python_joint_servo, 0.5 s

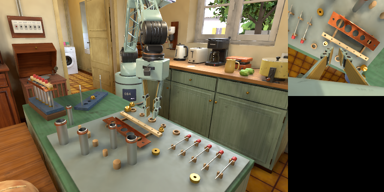R joints -11 45 81 -1 55 38, 905 171 91, -2 -1 -100, -45 -89 2, 25. Torso joints 38. Base. Camera 1614 143 426, -94 -1 -34, -1 100 0
arm.servo_j([-0.198, 0.790, 1.415, -0.014, 0.958, 0.671])
arm.gripper.move(0.025)
torso.move(0.038)
base.move(0.000, 0.000, 0.000)

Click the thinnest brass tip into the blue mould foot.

arm.servo_j([-0.232, 0.862, 1.285, 0.000, 0.995, 0.726])
